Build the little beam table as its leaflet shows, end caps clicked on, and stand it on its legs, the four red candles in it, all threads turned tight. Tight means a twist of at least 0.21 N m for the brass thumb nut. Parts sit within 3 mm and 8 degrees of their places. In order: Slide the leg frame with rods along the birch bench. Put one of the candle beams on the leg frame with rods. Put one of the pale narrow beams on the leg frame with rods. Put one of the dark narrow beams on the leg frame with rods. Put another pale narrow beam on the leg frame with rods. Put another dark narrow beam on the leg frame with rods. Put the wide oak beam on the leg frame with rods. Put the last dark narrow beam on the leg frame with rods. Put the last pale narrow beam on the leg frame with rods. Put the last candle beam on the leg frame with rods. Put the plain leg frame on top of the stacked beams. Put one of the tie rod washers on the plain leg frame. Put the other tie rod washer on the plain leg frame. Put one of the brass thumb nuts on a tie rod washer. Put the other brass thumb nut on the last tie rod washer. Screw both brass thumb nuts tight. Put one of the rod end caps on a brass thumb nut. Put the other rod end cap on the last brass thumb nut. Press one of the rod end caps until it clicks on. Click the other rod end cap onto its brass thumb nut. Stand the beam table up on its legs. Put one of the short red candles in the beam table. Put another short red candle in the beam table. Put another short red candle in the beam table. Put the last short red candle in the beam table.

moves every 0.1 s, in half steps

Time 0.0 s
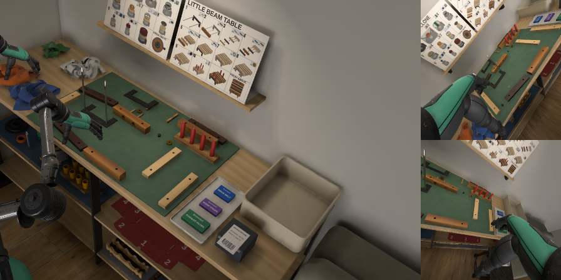C542 R424769534503600498588498548096t515488623i521606624m504606625r487607622l472604602e420751434 L349766613497600501414498449096t515512623i521394624m504394625r487393622l472396602e263767593

R499502495 L499504495
L503494495
L504502498
L508512502498498499500
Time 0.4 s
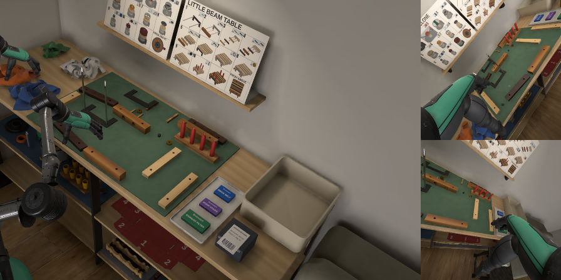C542 R425769535503600498588498548096t515488623i521606624m504606625r487607622l472604602e420751435 L350767613498600500414498449096t515512623i521394624m504394625r487393622l472396602e263769594

L515526509497496498500e512528512
L523538516497494498500e513532513
R501502494 L529548517498494496500e514544515
L537558515497496498500e519548516
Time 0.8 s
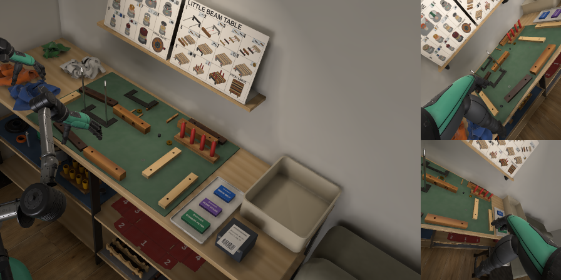C542 R425769534503600498588498548096t515488623i521606624m504606625r487607622l472604602e419751434 L354775617499600498416498446096t515512623i521394624m504394625r487393622l472396602e264773595

L547562511498498496500e527552518
Re488486575 L553568508497498498500e536554521
L558568500e540552523
L562562490501502498500e540544519
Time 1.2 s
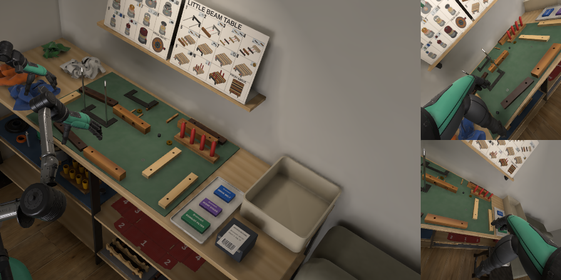C542 R425769534503600498588498548096t515488623i521606624m504606625r487607622l472604602e419751434 L364789619500600496417498445096t515512623i521394624m504394625r487393622l472396602e269780598

L563562484503506499500e539534516
L560554482503508499500e532526512
L553546478504506500500e529520510
L544536477504506500500e524514507
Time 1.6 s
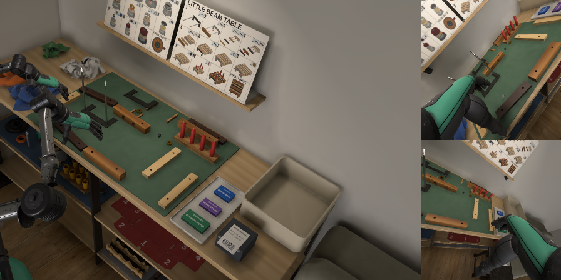C542 R425769534503600498588498548096t515488623i521606624m504606625r487607622l472604602e420751434 L375800617500600499414500448096t515512623i521394624m504394625r487393622l472396602e276785601

L533526480e520510505
L521516484500504500500e512508503
L511508490e506506501
L505502491e500504500
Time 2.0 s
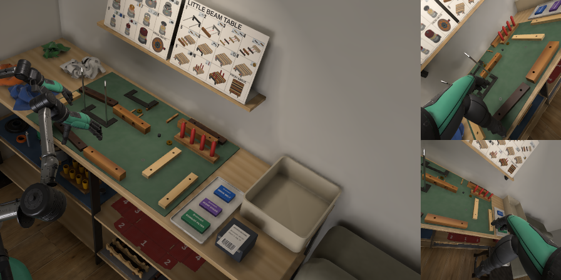C542 R425769534503600498588498548096t515488623i521606624m504606625r487607622l472604602e419751434 L379803616500600500413500450096t515512623i521394624m504394625r487393622l472396602e279786602

hold
hold
hold
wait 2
L503498490
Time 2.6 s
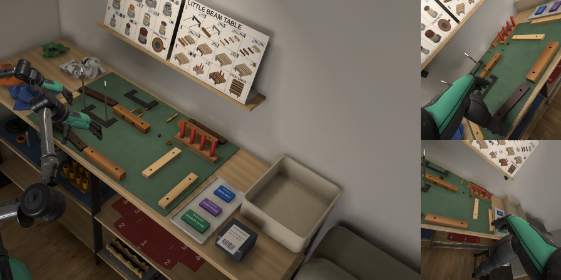C542 R425769534503600498588498548096t515488623i521606624m504606625r487607622l472604602e419751434 L379803615500600500413500450096t515512623i521394624m504394625r487393622l472396602e279786602

L503498488
hold
hold
L502500492
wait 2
R500502496
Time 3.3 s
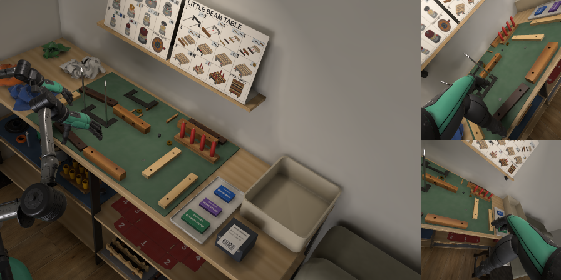C542 R425769534503600498588498548096t515488623i521606624m504606625r487607622l472604602e419751434 L379803615500600500413500450096t515512623i521394624m504394625r487393622l472396602e279786602

R497508498503498506500
R492518502506498513500
R486528508509498524500e498504571
R477534515515498534500e499506572
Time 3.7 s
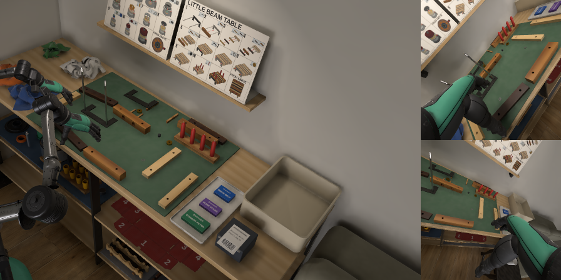C542 R422772536492600502587506549096t515488623i521606624m504606625r487607622l472604602e420753434 L379803615500600500413500450096t515512623i521394624m504394625r487393622l472396602e279786602

R468540518517498545500e503514569
R460544520521500554500e508526565
R452544523522504564500e510532566
R448538525525508575500e513544561
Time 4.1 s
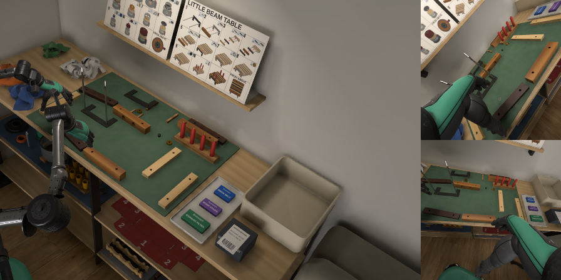C542 R412780542456588516581531550096t515488623i521606624m504606625r487607622l472604602e423760432 L379803615500600500413500450096t515512623i521394624m504394625r487393622l472396602e279786602

R444526527528514586500e512544558
R447514527529520596500e513556552
R457496526526526606500e512558551
R476480525524532616500e511562553
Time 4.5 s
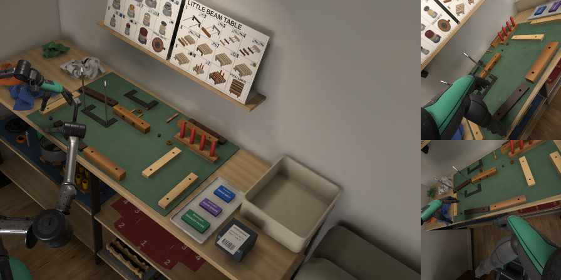C542 R400780550416539538554568549096t515488623i521606624m504606625r487607622l472604602e426773428 L379803615500600500413500450096t515512623i521394624m504394625r487393622l472396602e279786602

R501464526521540626500e507562546
R532452524517546633500e506562541
R569444520514550638500e503558541
R605442518511554643500e503552546
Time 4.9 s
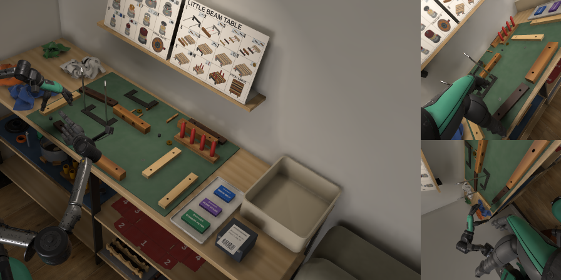C542 R409767557435460565496587549096t515488623i521606624m504606625r487607622l472604602e426786423 L379803615500600500413500450096t515512623i521394624m504394625r487393622l472396602e279786602

R637442516507554648500e503538550
R659448510505554652500e506526557
R671458506505552652500e508510565
R669472500506548650500e510496573
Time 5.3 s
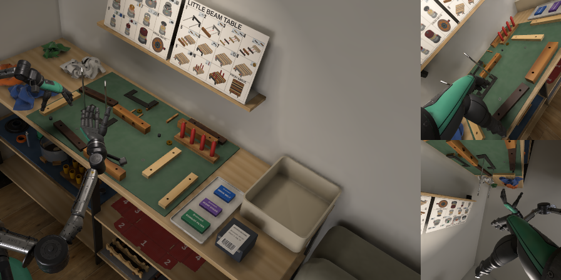C542 R443756561522434572442550564096t515488623i521606624m504606625r487607622l472604602e425794421 L379803615500600500413500450096t515512623i521394624m504394625r487393622l472396602e279786602

R655486494508542647500
R633504491509538642500
R607520489508536640500
R580534487507534634500
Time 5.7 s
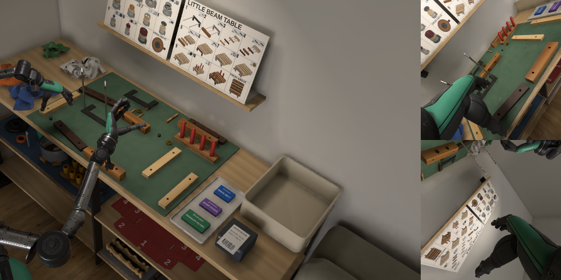C542 R471759559583486554444487582096t515488623i521606624m504606625r487607622l472604602e425792425 L379803615500600500413500450096t515512623i521394624m504394625r487393622l472396602e279786602

R552548487505532629500
R525558485502530622500e508456593
R502560480499528616500e506454592
R486558473495528606500e503458590
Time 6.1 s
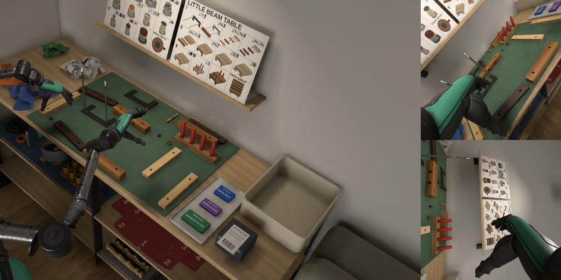C542 R475773556576554537488457589096t515488623i521606624m504606625r487607622l472604602e426786429 L379803615500600500413500450096t515512623i521394624m504394625r487393622l472396602e279786602

R474558466491528597500e501464589
R472552458488528588500e500466586
R478544447484526579500e500464579
R488536437481522568500
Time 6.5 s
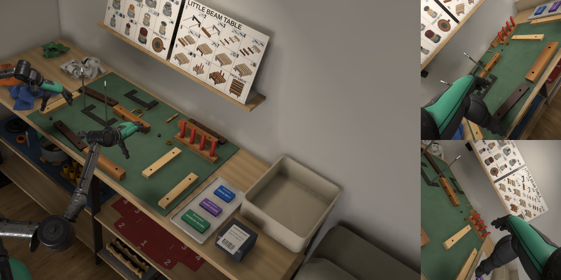C542 R468784548537591519528470591096t515488623i521606624m504606625r487607622l472604602e427782431 L379803615500600500413500450096t515512623i521394624m504394625r487393622l472396602e279786602

R499526427479518555500
R510518420480512546500
R518512418483508536500e499470557
R522508423487504530500e500472556
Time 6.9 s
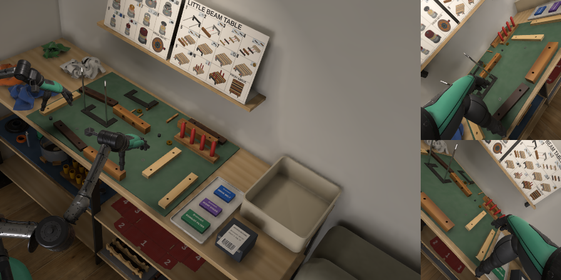C542 R469787532510599504541493591096t515488623i521606624m504606625r487607622l472604602e426779429 L379803615500600500413500450096t515512623i521394624m504394625r487393622l472396602e279786602

R522504436491502523500e498476555
R516504449495500516500e503480562
R509502468497500510500
hold
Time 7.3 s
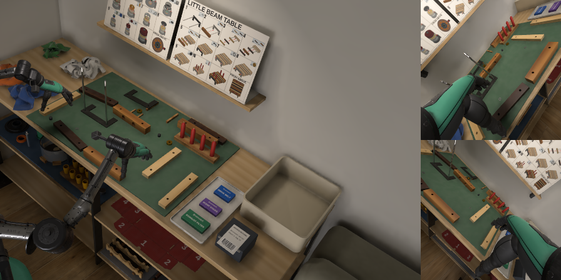C542 R471787524500600500542501591096t515488623i521606624m504606625r487607622l472604602e426778426 L379803615500600500413500450096t515512623i521394624m504394625r487393622l472396602e279786602

hold
R500504496
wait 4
R500504493
hold
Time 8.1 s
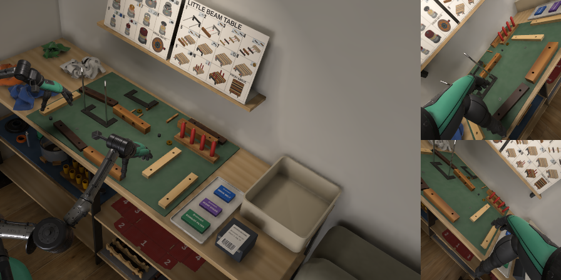C542 R471787524500600499542501591096t515488623i521606624m504606625r487607622l472604602e426778426 L379803615500600500413500450096t515512623i521394624m504394625r487393622l472396602e279786602

R500504493
hold
hold
L506488490
L511474486
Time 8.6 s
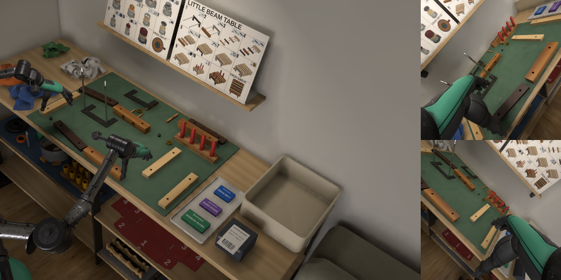C542 R471788524500600499542501591096t515488623i521606624m504606625r487607622l472604602e426778426 L379802615500600500413500450096t515512623i521394624m504394625r487393622l472396602e280786602

L521452476
L531434467
L544420454
L550414446
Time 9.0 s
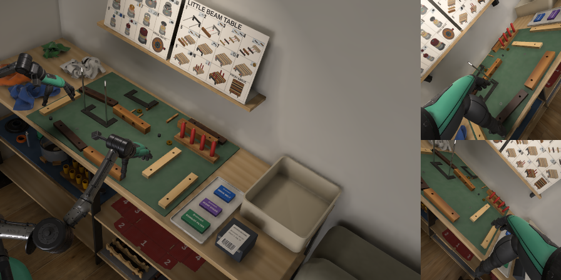C542 R471788524500600499542501591096t515488623i521606624m504606625r487607622l472604602e426778426 L384790610501600500413500450096t515512623i521394624m504394625r487393622l472396602e294788604

L555418442
R500504493 L555424442
L547438449e553468492
L539450458e526468495
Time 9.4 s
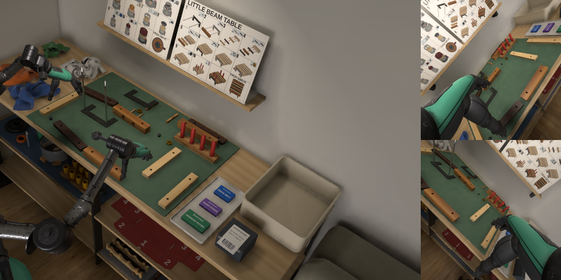C542 R472788524500600499542501591096t515488623i521606624m504606625r487607622l472604602e426778426 L394775600500600500413500450096t515512623i521394624m504394625r487393622l472396602e315782603

L525466470e501474498
R498504496502500501500 L517480480e495494501
L508490486
L503498490
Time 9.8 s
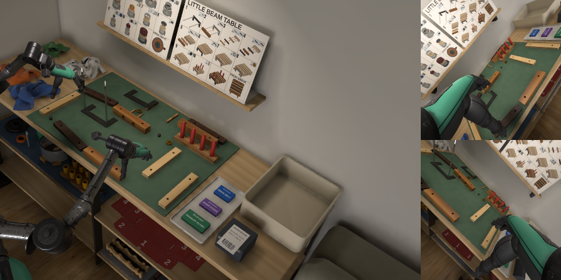C542 R471788524500600499543501590096t515488623i521606624m504606625r487607622l472604602e426778426 L398770597500600500413500450096t515512623i521394624m504394625r487393622l472396602e319776601

hold
hold
hold
hold
B503499502
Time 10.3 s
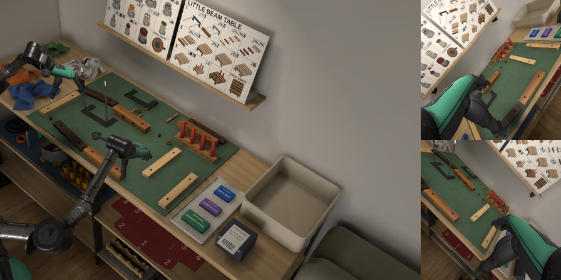C542 R471788524500600499543501590096t515488623i521606624m504606625r487607622l472604602e426778426 L398770597500600500413500450096t515512623i521394624m504394625r487393622l472396602e319776601

B507498505
B511496509
B514495511
B518494513
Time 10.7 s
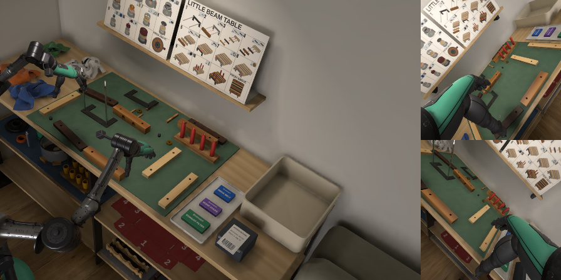C542 R475789528500600500541500591096t515488623i521606624m504606625r487607622l472604602e431778429 L400770599500600500414500448096t515512623i521394624m504394625r487393622l472396602e319777603

B521493515
B523492517
B526491519
R438472519 B530493525
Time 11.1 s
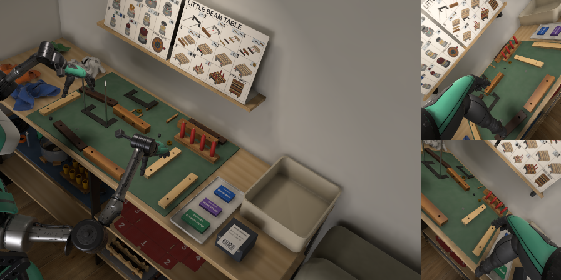C542 R487790534497600500540501592096t515488623i521606624m504606625r487607622l472604602e442776437 L406770603499600501417500445096t515512623i521394624m504394625r487393622l472396602e317778606

R442484519500488493500 B534493528
R459500515500486493500 B536492529
R463502511 B539490528
R462498505500486496500 L505498491 B539489528
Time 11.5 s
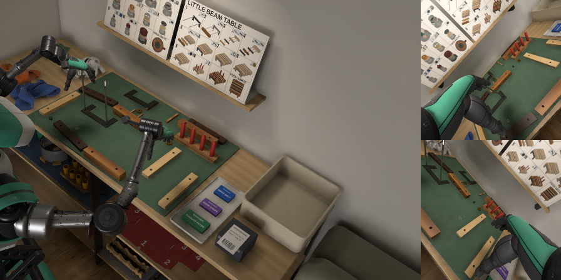C542 R492788553499600500531501595096t515488623i521606624m504606625r487607622l472604602e458776452 L407771616499600500421500438096t515512623i521394624m504394625r487393622l472396602e319778610

R455492506 B540488529
R455492506501488494500 B539489530
L495498497 B539489531
R466498503 B539489530
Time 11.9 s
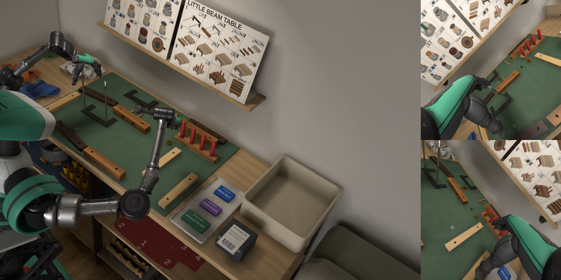C542 R499788572500600500522500598096t515488623i521606624m504606625r487607622l472604602e475776468 L411770627499600500427500432096t515512623i521394624m504394625r487393622l472396602e324778614

R464496502500490496500 B539489529
B538489528
B536490527
B534490527
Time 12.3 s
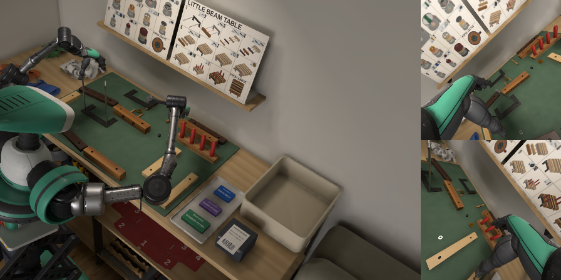C542 R506788590500600500514500599096t515488623i521606624m504606625r487607622l472604602e491776485 L414770638499600500432500427096t515512623i521394624m504394625r487393622l472396602e328778618

B532491525
B530491523
R464496497 B527492520
B524493518
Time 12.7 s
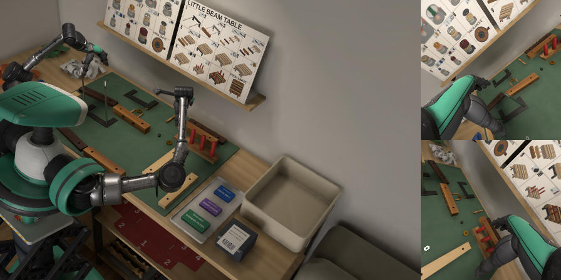C542 R509788605500600500507500600096t515488623i521606624m504606625r487607622l472604602e502776500 L415770647500600500437500422096t515512623i521394624m504394625r487393622l472396602e332778623

R474498501 B520494516
R499502506500498500500 B516495514
R529514517497506505500 B512496511
R547522523496508507500 B508497508
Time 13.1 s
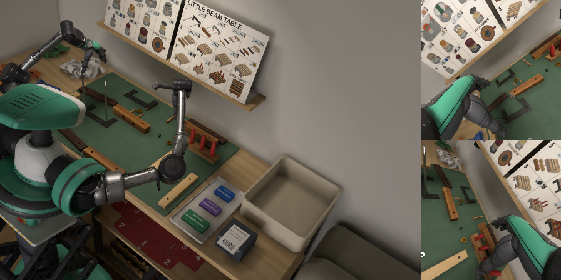C542 R507785613502600501500499600096t515488623i521606624m504606625r487607622l472604602e506776514 L414768650501600501440501420096t515512623i521394624m504394625r487393622l472396602e337778626

L517514522 B506498505
R520508509500504500500
R502498501
hold
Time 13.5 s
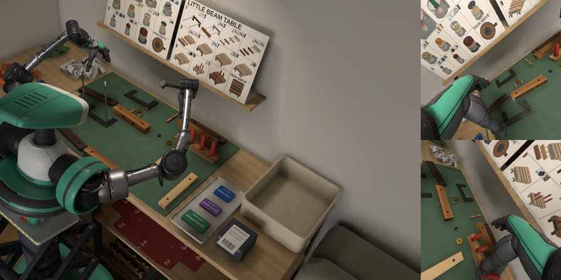C542 R512788618500600499502501600096t515488623i521606624m504606625r487607622l472604602e507776518 L416771654500600500441499419096t515512623i521394624m504394625r487393622l472396602e338778626

hold
hold
hold
hold
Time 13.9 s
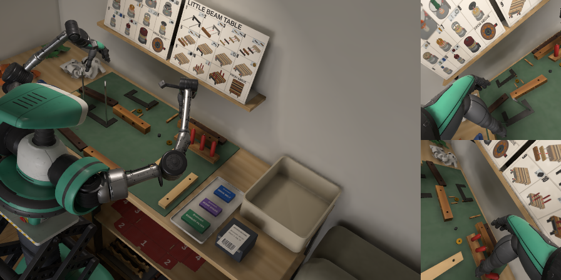C542 R512788617500600500502500600096t515488623i521606624m504606625r487607622l472604602e507776518 L416770654500600500441500419096t515512623i521394624m504394625r487393622l472396602e338778626

hold
hold
Lm500501500
R500500500 L500500500i498500500m500515500r500508501l500502501
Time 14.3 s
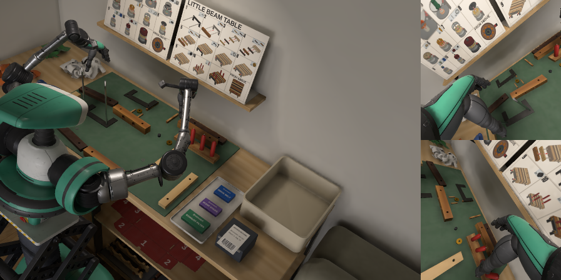C542 R512788617500600500502500600096t515488623i521606624m504606625r487607622l472604602e507776518 L416770654500600500441500419096t515512623i521394624m504394625r487393622l472396602e338778626

Li496500500m500547485r500538496l502520507
Li495500500m501556465r502563471l505552498
Li496500500m502543453r502555450l507563471
Lm502519463r502528451l505543454
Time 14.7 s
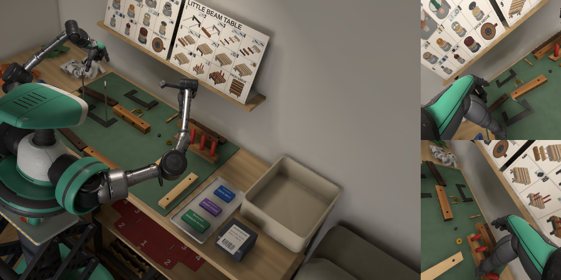C542 R512788617500600500502500600096t515488623i521606624m504606625r487607622l472604602e507776518 L416770654500600500441500419074t515512623i516395624m505451593r489455596l476447601e338778626

Lr501505471l502515461
Ll500500484
Ll501500496
L499508497t500495502i500510502r500500499l501499496
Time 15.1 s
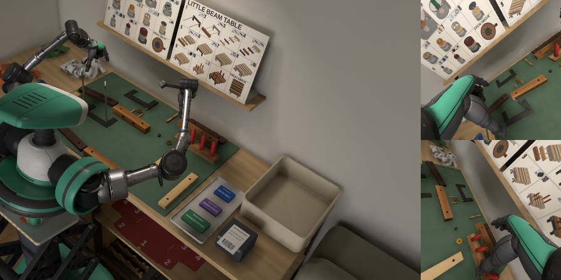C542 R512788617500600500502500600096t515488623i521606624m504606625r487607622l472604602e507776518 L416770654500600500441500419072t515512623i515395624m506457575r490460567l478462563e338778626

L498522496t500489502i500516501
L497550494t500489501i500516497
L496582491t500489500i500512491
L494610490t500491496i500511484
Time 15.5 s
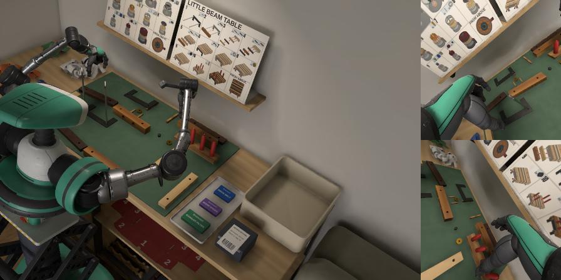C542 R512788617500600500502500600096t515488623i521606624m504606625r487607622l472604602e507776518 L415779653500600500441500419050t515500625i515414622m506457575r490460566l479461559e334783626

L492626493t500490490i501511486
L493630496t500488483i500503493
L494632499t500490485i500503497e444532474
L495632504t500493496e450526475
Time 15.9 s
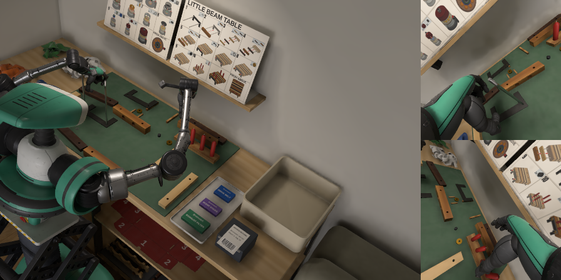C542 R512788617500600500502500600096t515488623i521606624m504606625r487607622l472604602e507776518 L414805652500600500441500419031t516486610i516422609m506457575r490460566l479461559e322792621

L498630508t500492503i502511496m500500497r500500498l500500498e462526478
L501632510t500498498i500501499m500500499r500500499l500501500e473528482
L506628510t500495496i501505498m500500499r500500499l500500499e485526486
L509620505t500505497i499495502m500500502r500500501l500500501
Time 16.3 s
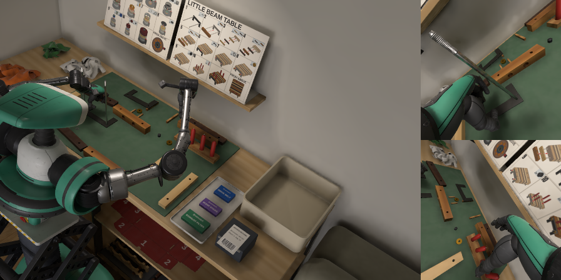C542 R512788617500600500502500600096t515488623i521606624m504606625r487607622l472604602e507776518 L414832653500600499441499419023t516480608i517428606m506457573r490460565l479461559e316797618

L510600499t500502499i500498501m500500501
L509576496t500502499i499496501
L508550495
L506526497
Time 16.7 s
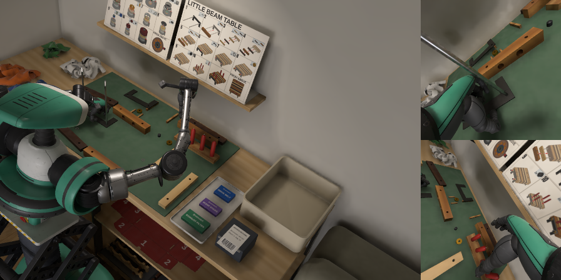C542 R512788617500600500502500600096t515488623i521606624m504606625r487607622l472604602e507776518 L416848653500600499441499419026t516482607i516425607m506457574r490460566l478461559e317802617

hold
L501502498
hold
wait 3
L497498501
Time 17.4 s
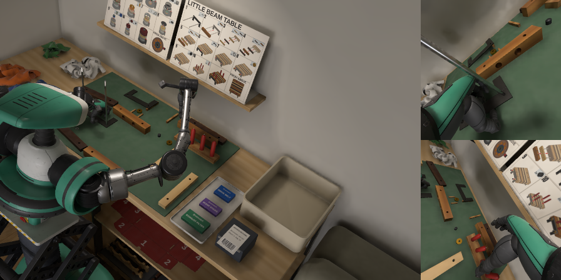C542 R512788617500600500502500600096t515488623i521606624m504606625r487607622l472604602e507776518 L416850653500600500441500419026t516482606i516425607m506457574r490460566l478461559e317803617

L495498504
L497498505
hold
hold
hold
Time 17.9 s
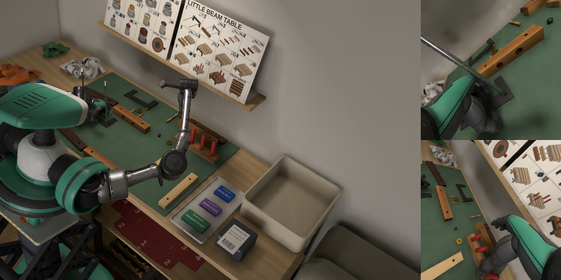C542 R512788617500600500502500600096t515488623i521606624m504606625r487607622l472604602e507776518 L416849653500600500441500419026t516482606i516425607m506457574r490460566l478461559e317803617

L500504500502498501500
L500510500
L500518500
L499522502
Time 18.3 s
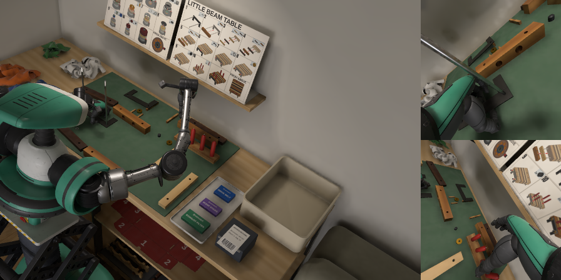C542 R512788617500600500502500600096t515488623i521606624m504606625r487607622l472604602e507776518 L416852654500600500441500419026t516482606i516424607m506457574r490460566l478461559e317803616

L500522500
L500516500
L500510500
L500506500
